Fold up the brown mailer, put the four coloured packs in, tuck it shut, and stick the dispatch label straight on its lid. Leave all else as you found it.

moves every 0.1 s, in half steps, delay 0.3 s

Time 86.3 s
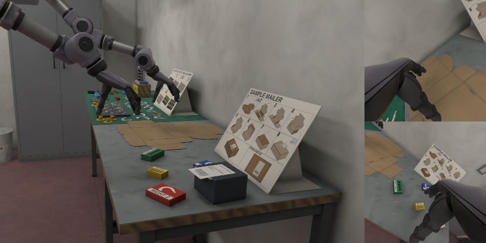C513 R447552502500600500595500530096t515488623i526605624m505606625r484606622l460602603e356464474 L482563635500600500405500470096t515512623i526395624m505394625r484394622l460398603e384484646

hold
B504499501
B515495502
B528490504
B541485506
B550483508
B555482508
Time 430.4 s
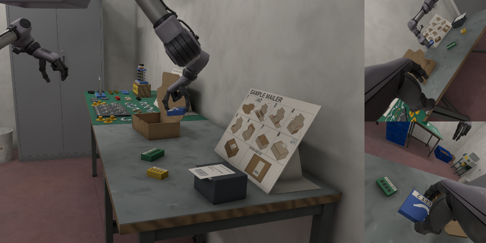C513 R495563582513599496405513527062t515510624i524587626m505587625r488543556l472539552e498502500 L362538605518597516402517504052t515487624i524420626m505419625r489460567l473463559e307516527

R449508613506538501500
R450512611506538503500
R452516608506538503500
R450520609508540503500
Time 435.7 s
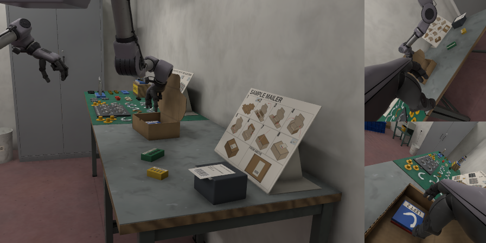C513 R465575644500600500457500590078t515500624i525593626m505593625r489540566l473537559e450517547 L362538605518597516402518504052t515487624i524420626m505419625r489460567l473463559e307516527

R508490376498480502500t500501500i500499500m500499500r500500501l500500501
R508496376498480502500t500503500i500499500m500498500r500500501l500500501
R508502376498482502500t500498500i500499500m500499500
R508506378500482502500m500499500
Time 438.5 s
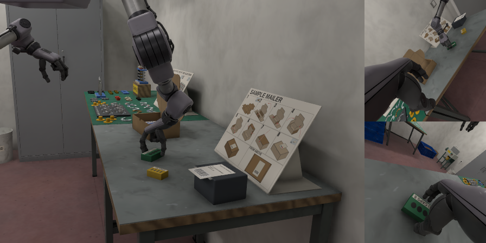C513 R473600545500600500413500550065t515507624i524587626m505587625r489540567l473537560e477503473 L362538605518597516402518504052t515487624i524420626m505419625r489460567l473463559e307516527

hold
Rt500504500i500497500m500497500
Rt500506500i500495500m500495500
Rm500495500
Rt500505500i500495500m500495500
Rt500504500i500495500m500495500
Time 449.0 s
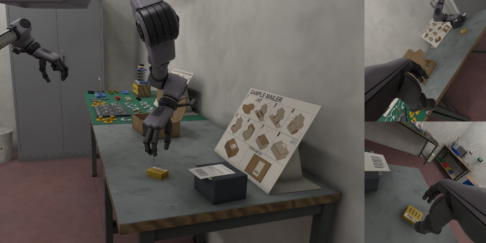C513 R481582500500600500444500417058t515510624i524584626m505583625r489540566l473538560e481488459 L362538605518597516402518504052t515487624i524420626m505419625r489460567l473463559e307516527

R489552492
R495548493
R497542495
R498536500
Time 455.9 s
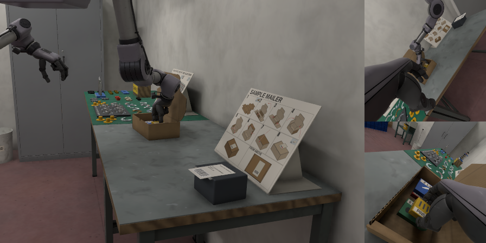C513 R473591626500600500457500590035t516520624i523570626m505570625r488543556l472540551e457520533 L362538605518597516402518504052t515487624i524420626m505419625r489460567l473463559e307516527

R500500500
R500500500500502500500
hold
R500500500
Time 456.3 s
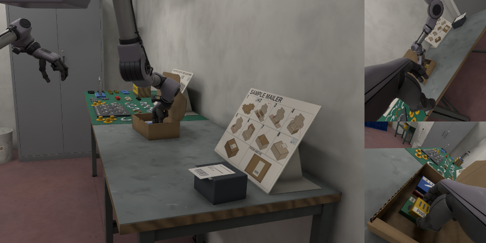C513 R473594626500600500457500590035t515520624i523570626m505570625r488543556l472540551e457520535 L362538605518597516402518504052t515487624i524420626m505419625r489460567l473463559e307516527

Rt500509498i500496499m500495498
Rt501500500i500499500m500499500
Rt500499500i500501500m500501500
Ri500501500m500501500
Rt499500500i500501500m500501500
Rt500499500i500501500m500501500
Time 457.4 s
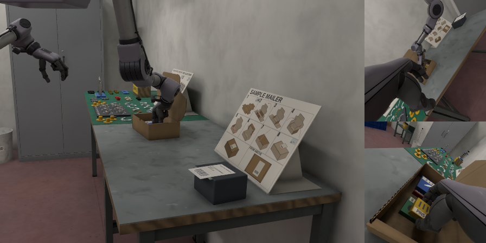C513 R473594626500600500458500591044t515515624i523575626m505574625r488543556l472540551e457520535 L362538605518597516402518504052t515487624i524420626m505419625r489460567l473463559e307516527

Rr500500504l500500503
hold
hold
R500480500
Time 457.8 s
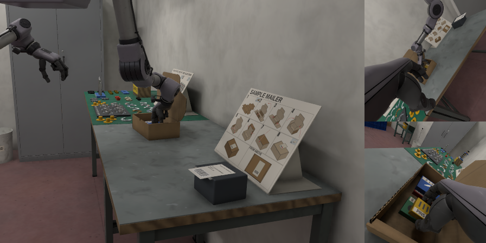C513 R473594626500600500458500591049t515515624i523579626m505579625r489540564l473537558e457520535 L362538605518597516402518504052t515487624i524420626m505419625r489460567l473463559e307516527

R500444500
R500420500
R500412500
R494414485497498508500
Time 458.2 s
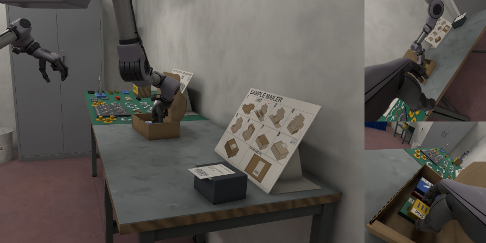C513 R473591626500600500458500591049t515515625i523579626m505579625r489540566l473538559e457520534 L362538605518597516402518504052t515487624i524420626m505419625r489460567l473463559e307516527

R484412461495498521500
R476420437495500532500
R468434422495500534500
R462444411494498536500
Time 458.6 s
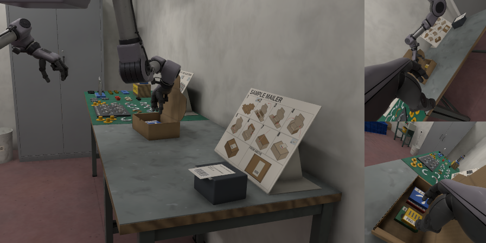C513 R472572623496600500457499590049t515515625i523579626m505579625r489540566l473538559e458520529 L361538605518597516402518504052t515487624i524420626m505419625r489460567l473463559e307516527

R458452406494498536500
R460458406494500538500
R460462406491500543500
R471472428492500537500
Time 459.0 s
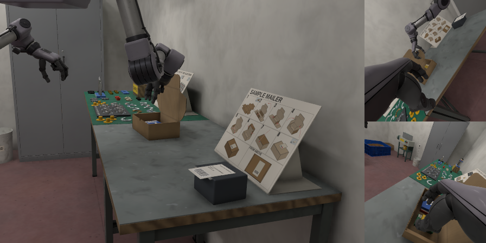C513 R464558606473596496458492590049t515515624i523579626m505579625r489540566l473538559e468519512 L362538605518597516402518504052t515487624i524420626m505419625r489460567l473463559e307516527

R487488466
hold
R498500500
hold
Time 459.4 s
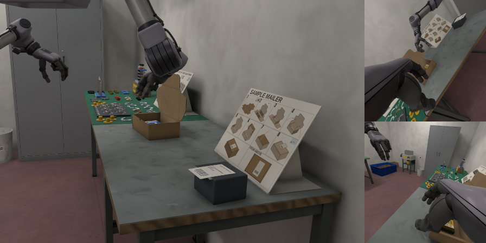C513 R457550589451587491461487591049t515515625i523579626m505579625r489540566l473538559e483509492 L362538605518597516402518504052t515487624i524420626m505419625r489460567l473463559e307516527

B501501497
B504504491
B508508481
B512512470
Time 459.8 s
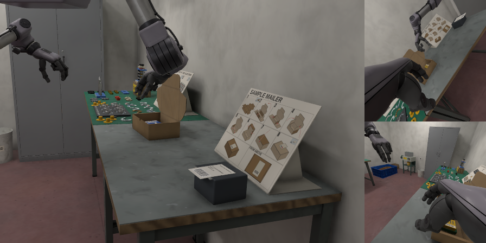C513 R456550589450586491461486591049t515515625i523579626m505579625r489540566l473538559e485508491 L362538605518597516402518504052t515487624i524420626m505419625r489460567l473463559e307516527

B516516460
B520520453
B524523444
B527525437
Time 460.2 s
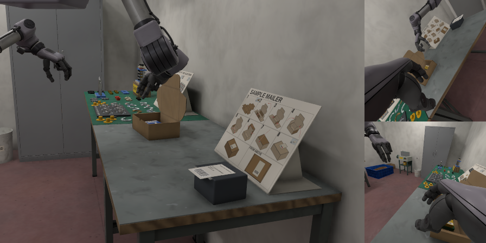C513 R458550589449586495467486594049t515515625i523579626m505579625r489540566l473538559e481507490 L365538611519597515402518511052t515487624i524420626m505419625r489460567l473463559e305516535

B530527431
B531529428
B533531423
B534532419
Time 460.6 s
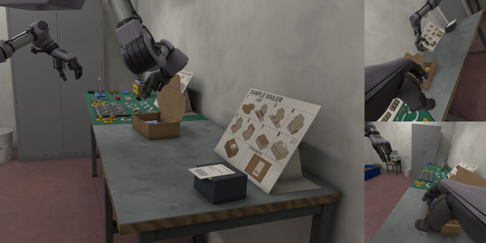C513 R462550588449586504484486598049t515515625i523579626m505579625r489540566l473538559e468507487 L374538627521597512406517528052t515487624i524420626m505419625r489460567l473463559e302516561

B534531420
B535531419
B534530423
B532529426
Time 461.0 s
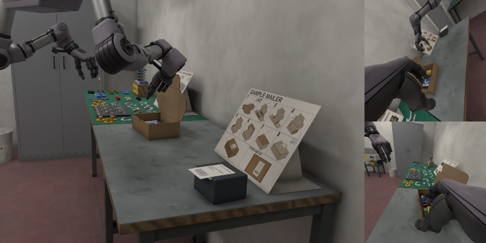C513 R466550586451586516507486599049t515515625i523579626m505579625r489540566l473538559e449507486 L390538645523597506415517549052t515487624i524420626m505419625r489460567l473463559e305517595

B529527431
B527525436
B524523443
B520520451
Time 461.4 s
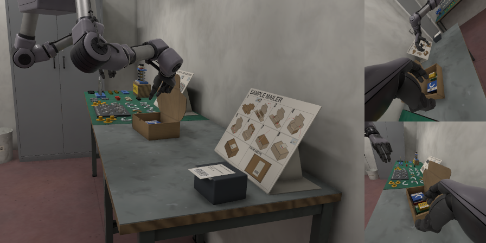C513 R471550584456586527530486594049t515515625i523579626m505579625r489540566l473538559e431507490 L410538658524597501429517568052t515487624i524420626m505419625r489460567l473463559e316517631

B517517459
B513513469
B509509478
B504504489
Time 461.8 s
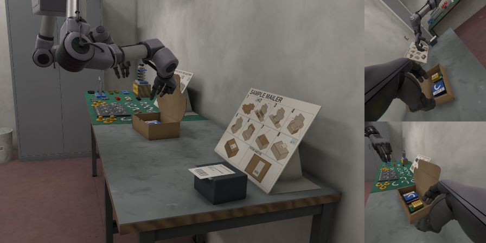C513 R473550581461586533544486589049t515515625i523579626m505579625r489540566l473538559e417507496 L424538664524597497439517578052t515487624i524420626m505419625r489460567l473463559e329516654

hold
hold
hold
hold
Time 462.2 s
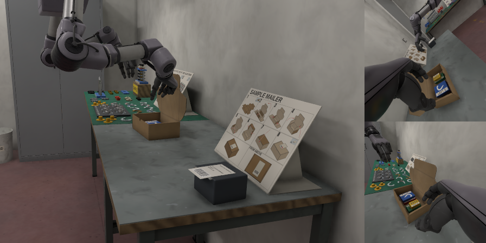C513 R474550580463586535550486585049t515515625i523579626m505579625r489540566l473538559e412507499 L431538666524597495445518582052t515487624i524420626m505419625r489460567l473463559e336516663

R511476506507508507500t500502500i500498500m500498500 L513480510481484507500t500498500i500502500m500502500
R522454512512516514500t500505500i499494500m500495500 L525462520459466514500t500495500i500505500m500505500
R533454522516520515500t500508500i499491500m500492500 L536464530453460517500t500491500i499508500m500508500
R537464524516520515500t500510500m500490500 L542478531451460516500t500490500i499510500m500510500
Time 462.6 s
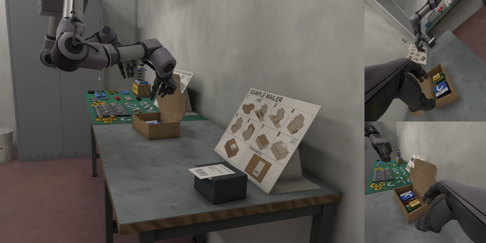C513 R474550580463585536551486585049t515515625i523579626m505579625r489540566l473538559e412508499 L431538666523597494444519580052t515487624i524420626m505419625r489460567l473463559e336516663

R541472525516520517500t500504500i499494500m500495500 L546490532451460516500t500490500i499506500m500505500
R544478529516520517500t500504500i500495500m500496500 L551496533451458516500t500497500i499506500m500505500
R543484535516520517500t500501499i500497499 L552500531453460515500t500497500m500504500
R543486537516520517500t500508499i500495499m500496499r500500499l500500499 L554504529453460517500t501493498i499506499m500505499r500500499
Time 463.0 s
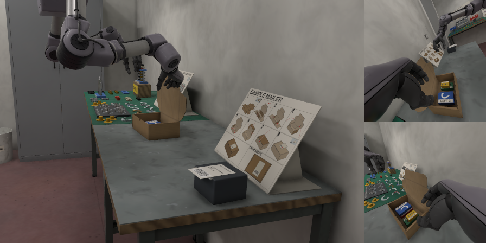C513 R481540585460576550564484575031t515524625i523570626m505569625r489540566l473538559e418506496 L439531671517592466421534551033t515477624i523429626m505429625r489460567l473463559e335510682

R542490539516520515500t500502500i500499500m500499500r500500501l500500501 L556508527453460517500t500499500i500501500m500501500
R544492544516520515500t500504499i500498499m500498499r500500499l500499500 L559514522453458517500t500501500
R541496549516520517500t500498500i500502500m500501500r500500501l500500501 L560516518453458515500t499502501m500500501
R538500555514520514500 L561518510455460515500i500499500
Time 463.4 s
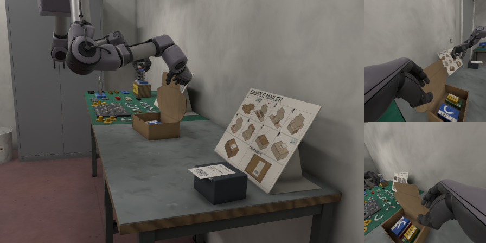C513 R491536593459564565576485563021t515529624i522565625m505565625r489540566l473538559e421510504 L450531677520578440407534512021t516470624i522435625m505434625r489460566l473463559e340510685

R532508566514520514500t500498501 L568524495455460517500
R527514573514520514500 L570526483457462515500
R514510549509512509500 L545518485474476510500
L515506492
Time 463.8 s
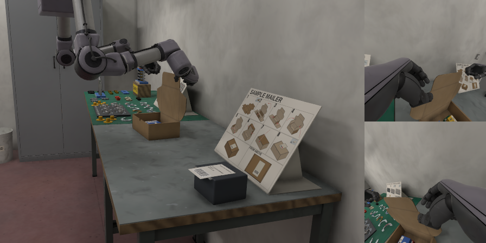C513 R499535605463551577586489549023t515528624i522566625m505566625r489540566l473538560e423516519 L464534679533556424406520473024t515472625i522434626m505434626r489460566l473463559e349515678

L500502498500498500500
hold
hold
hold
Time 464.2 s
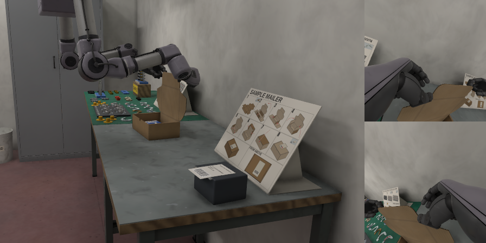C513 R502537614465545582590491543023t515528624i522566625m505566625r489540567l473538560e422520532 L472536677541545421410509458023t515472625i522434626m505434626r489460566l473463559e357520668

R500500500
R497500508 L503500492
R490500523 L512500478
R487500532 L515500468
R486500536 L516500466
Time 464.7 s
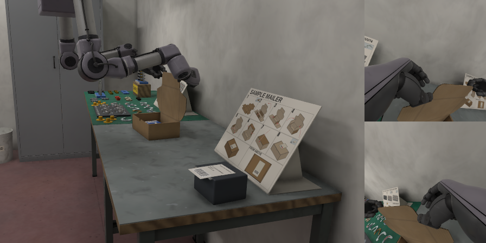C513 R502537614465545582590491543023t515528624i522566625m505566625r489540567l473538560e421520532 L472537677542545421410509458023t515472625i522434626m505434626r489460566l473463559e357520668

R484500536 L518500466
R484500536 L518498466
R488500526 L512500474
R494498513500502500500 L506500487
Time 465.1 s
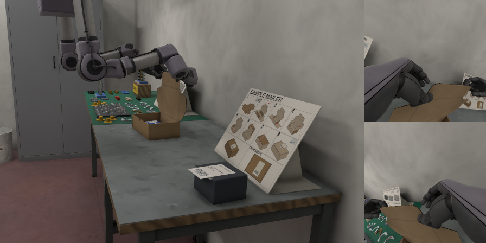C513 R500537619465545582590491543023t515528624i522566625m505566625r489540567l473538560e418521539 L475537672542545421410509458023t515472625i522434626m505434626r489460566l473463559e361521661

hold
R500500500
hold
hold
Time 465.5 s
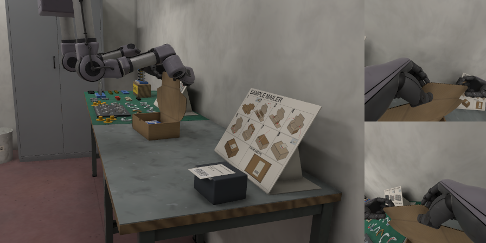C513 R497537625466545582590491542023t515528624i522566625m505566625r489540567l473538560e415522546 L478537666542545421410509458023t515472625i522434626m505434626r489460566l473463559e364522654

Rt500502500i500499500m500499500 Lt500498500i500503500m500503500
Rt500506500i500496500m500496500 Lt500494500i499506500m500506500
Li499506500m500506500
Rt500505500i500496500m500496500 Lt500495500i499507500m500506500
Rt500505500i500496500m500496500 Lt500495500i499507500m500506500
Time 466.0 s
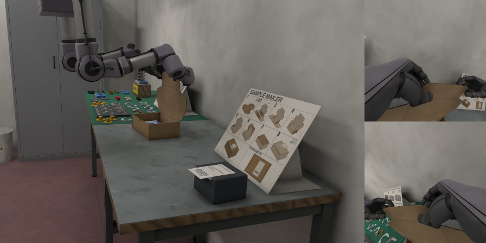C513 R497537625466545582590491542022t515529625i522566625m505566625r489540567l473538560e415522546 L478537666542545421410509458021t515471625i522435626m505436626r489460566l473463559e364522654

Rt500504500i500496500m500496500 Lt500495500i499507500m500506500
Rt500505500i500496500m500496500 Lt500495500i499507499m500507499
Rt500505500i500495500m500496500 Lt500495500
Rt500500499i500495500m500496500 Lt501496499m500502499
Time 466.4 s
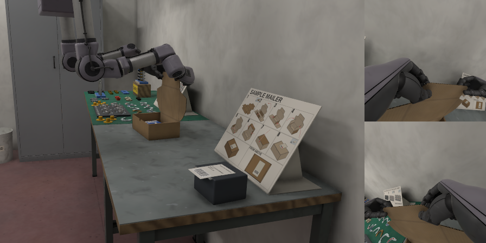C513 R497537625466545582590491542009t515536625i522560625m505560625r489540567l473538560e415522546 L478537666542545421410509458005t515464625i521444626m505444626r489460566l473463559e364522654

Rt500499499i500495500m500496500 Lt501490496i499506498m500504498r500499499l500500499
Rm500496500 Lt502484493i499510496m500507496r500500497l500500497
Rt500502499i500498499m500500499r500500499 Lt502482493i499510496m500507496r500500497
Rt501509497i500496498m500498498r500500498l500500498 Lt502482493i499511496m500508496r500500497l500500497
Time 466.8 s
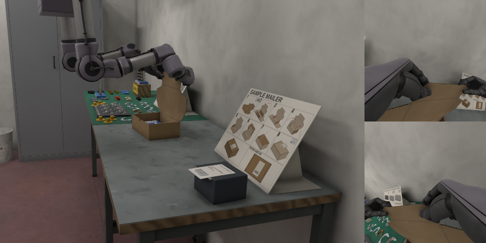C513 R497537625466545582590491542002t515538624i521555626m505555625r489540567l473538560e415522546 L478537666542545421410509458000t515462625i521447626m505448626r489460566l473463559e364522654

Rt501515495i499493497m500495497r500500497 Li499510496m500507496r500500497l500500498
Rt502516494i499492496m500494497r500500497l500500497 Lr500500497l500500498
Rt502515495r500500497 Lr500500497l500499498
Ri499492497r500500497l500500498
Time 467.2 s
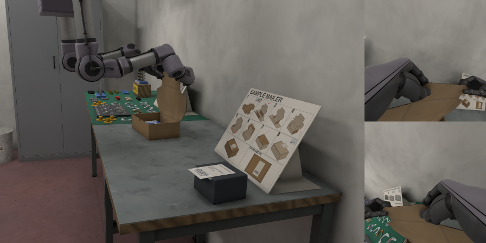C513 R497537625466545582590491542000t515539623i521553625m505553624r489540565l473538559e415522546 L478537666542545421410509458000t515461624i521448626m505449625r489460562l473463556e364522654

Rr500500497l500500498 Lr500499498l500499498
Rr500500497l500500498
hold
Rr500501497l500501498 Lm500507497r500499499l500499499
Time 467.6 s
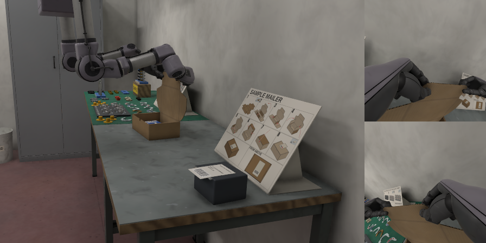C513 R497537625466545582590491542000t515540623i521554625m505552624r489540561l473538556e415522546 L478537666542545421410509458000t515461624i521448626m505449625r489460558l473462553e364522654

hold
L500498502
Rr500501499l500501498 Lr500499499l500499499
hold
hold
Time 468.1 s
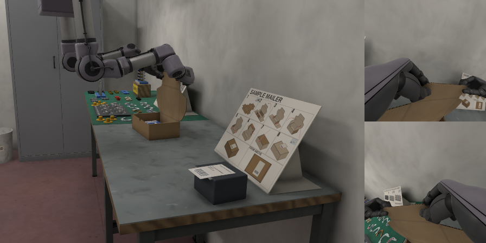C513 R497537625466545582590491542000t515540624i521554625m505552624r488541557l473539553e415522546 L478537666542545421410509458000t515461624i521448626m505449625r488458557l472461551e364522654

R492500497508500475500 L492498497514500478500
R485500493515502448500 L485500493527498456500
R475506490516504440500 L476506488535496449500
R477506490518504438500 L476506488535496447500
R477508490518504438500t500513495i499490496r500501499l500501499 L478508486535494447500
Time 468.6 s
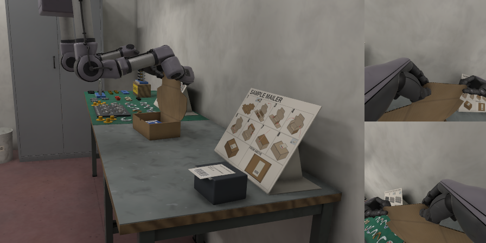C513 R496536625472546584588478541000t515540624i521554625m505552624r488542556l472539551e414522545 L477536666547546424412522459000t515461624i521447626m505450625r488457556l472460551e362522654

R475514490518508438500 L476512486535492447500i499513495m500505497
R473518490518510440500 L476518486535492447500
R475522492517510444500i499487495 L478522486533492449500
R475530492517508446500 L478528486528492450500t499485494
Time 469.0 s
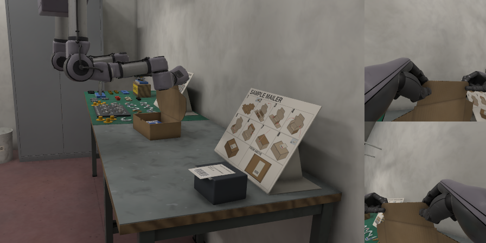C513 R492537623496542591569436533000t516541623i521556626m505551623r488543556l472540551e408521536 L473537664567542439430564467000t516461624i521445626m505451625r488457556l472460551e352521655

R475538490518508450500 L478536486526492454500
R481544491517508458500 L481544491521492461500t499486495i499516494
R487548494511506467500t499510496m500493496 L487548494517494470500
R494548497508506477500 L494548497512496478500i499513495m500509495
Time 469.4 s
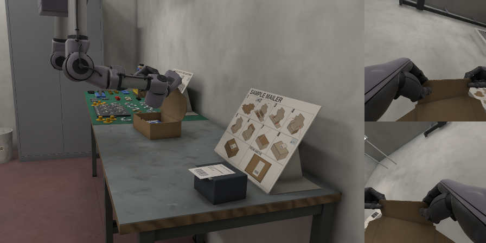C513 R487541621517527595539410519000t516542623i521556626m505553624r488543555l472540550e409521531 L469541661584527452461590482000t516459624i521445627m505449625r488457556l472460551e349520659

R498546500507506483500t500512495i499491496 L498548500509496483500
R500532500504502490500i499493497m500490495 L500532500505496493500t502483493i499509496m500511494
Rt502515495i500495498
Rt504515495m500489495 L496510499500502502500
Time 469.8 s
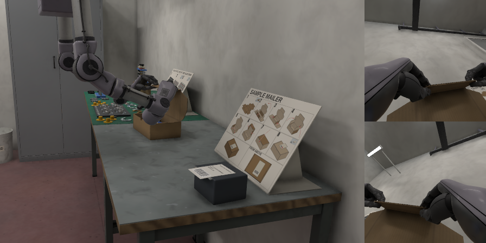C513 R486550620527513595519402508000t514539624i521552625m505556625r488543555l472540550e416521537 L467550660591513460482598491000t514461624i521449625m505446626r488457556l472460551e358521660

R496508497498500502500 L496508499
hold
Lt505483494i499507497
Rt503511496i500496498m500490496 L496508499t504486496i500506498m500511496
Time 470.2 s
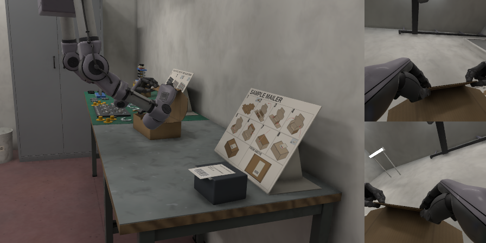C513 R486552620528510595515401506000t513539624i521552624m505558625r488543555l472540550e420521540 L467552661592510462486599493000t512461624i521449625m505443627r488457556l472460551e362521661

R496514497t501504499i500498500m500496499 L494514497499500504500t501495498i500502499m500504498
R492520497497502504500t500499500i500501500m500501500 L492522497t499500500i500500499m500500499
R492522497 L492524497499500504500t500501500i500500499m500500499
R494522499t501500500m500498499 L494522497501498504500i500500499m500502499
R500518502500502500500t501500499i500500499m500497498 L500520498t501501500i500499500
